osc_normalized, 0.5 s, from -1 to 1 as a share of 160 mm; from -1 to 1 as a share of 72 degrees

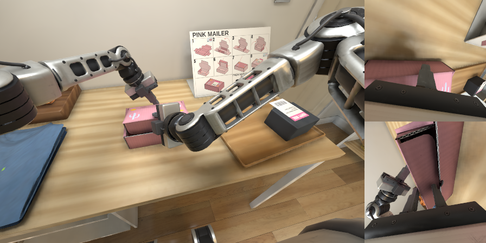R 442 -7 910, 76 35 -55, -58 0 -81, 33. L 590 -10 871, 1 -43 -90, 0 -90 43, 0. Base. Head -13 46. Camera 119 -18 1229, 68 -15 -72, -22 -98 0

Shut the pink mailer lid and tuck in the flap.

[-0.136, -0.001, -0.139, -0.001, 0.170, 0.003, 0.01, 0.000, 0.000, 0.000, 0.000, 0.000, 0.000, 1.00, 0.000, 0.000, 0.000, 0.000, 0.000]
